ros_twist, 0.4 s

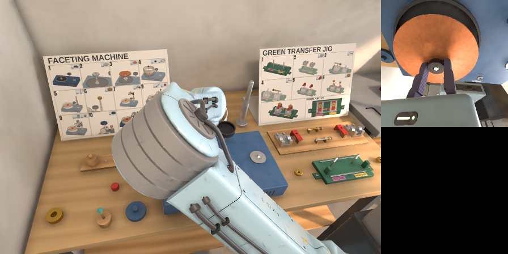R 204 -407 118, 1 0 -100, -93 -36 -1, 31. Base. Camera 344 29 690, -16 -69 -71, -98 19 4

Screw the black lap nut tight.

twist: {linear: {x: -0.001, y: 0.003, z: 0.000}, angular: {x: 0.00, y: -0.01, z: -0.12}}
gripper: {position: 0.022}
cmd_vel: {linear: {x: 0.000, y: 0.000}, angular: {z: 0.000}}
